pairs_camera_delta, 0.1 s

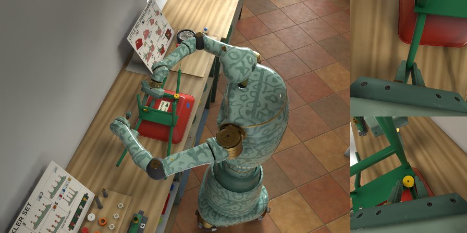R -148 -47 1815, -35 89 29, -84 -44 33, 33. L -220 109 1777, 15 31 94, 90 35 -25, 15. Base. Camera 2391, 0 -59 -80

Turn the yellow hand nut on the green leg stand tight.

R: position x=-2 y=-1 z=+0 rotation rx=-0.5 ry=-12.6 rz=-16.9 | L: position x=-1 y=+1 z=-1 rotation rx=-0.2 ry=-0.1 rz=+0.2 grip=-15 | base forward=+0 left=+0 turn_left=+0.0
